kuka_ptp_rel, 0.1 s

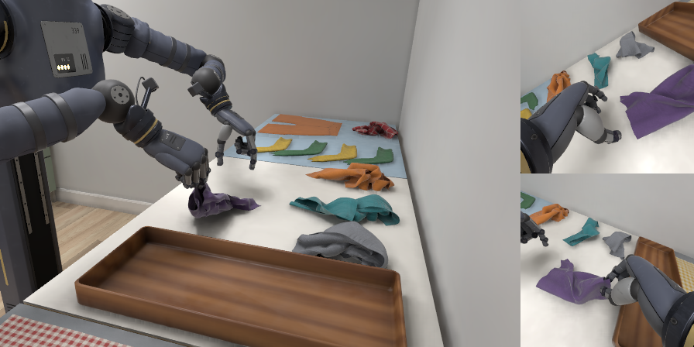R joints 44 50 -61 128 35 -64 76, 464 -90 115, -1 41 -91, 100 7 2, 0, tips 16 41 123, 16 56 125, 7 45 63, -10 43 56, -22 42 51. L joints 58 51 -78 126 32 -71 82, 476 126 93, 0 -21 -98, -100 0 0, 47, tips 15 -4 124, 15 -89 125, 7 -44 74, -10 -40 66, -21 -39 59. Torso joints 659. Base. Camera 781 -744 401, -25 91 -34, 96 28 4

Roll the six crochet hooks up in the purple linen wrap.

R: PTP_REL {A1 -0.02, A2 0.07, A3 0.13, A4 0.00, A5 0.16, A6 0.21, A7 0.03}
L: PTP_REL {A1 -0.03, A2 -0.71, A3 -0.03, A4 -0.08, A5 -0.25, A6 -0.55, A7 0.30}
L: GRIP(47.2)
L: SET_index({index_x 0.0, index_y -1.4, index_z 0.0})
